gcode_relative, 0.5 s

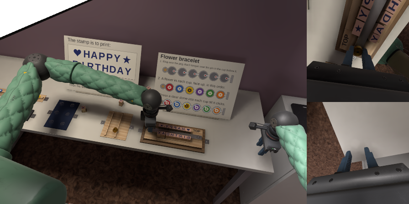R 599 -663 876, 0 0 -100, 100 7 0, 36. L 599 -158 847, 0 0 -100, -97 -22 0, 23. Camera 58 -281 1724, 62 13 -78, 24 -97 3

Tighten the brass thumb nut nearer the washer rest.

T1 G91 G1 X-0.1 Y-0.2 Z0.0
T2 G91 G1 X-0.5 Y-0.4 Z0.2 A0.2 B-0.1 C11.9 S38.1
